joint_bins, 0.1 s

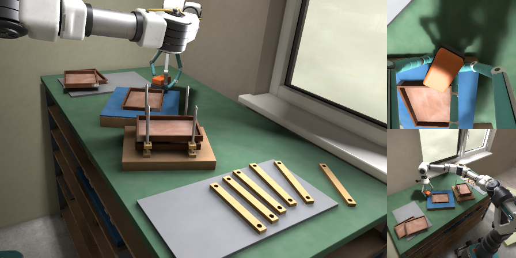R joints 64 74 -53 64 -98 98 -62, 506 -593 859, -6 7 -100, -65 -76 -1, 37, tips 0 -43 198, 8 13 195, -8 13 195. Torso joints 299. Base. Camera -731 -481 1290, 88 -17 -44, -15 -98 8

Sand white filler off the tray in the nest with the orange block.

124 133 128 134 132 126 130 31 128 128 128 128 128 128 128 128 128 128 128 128 128
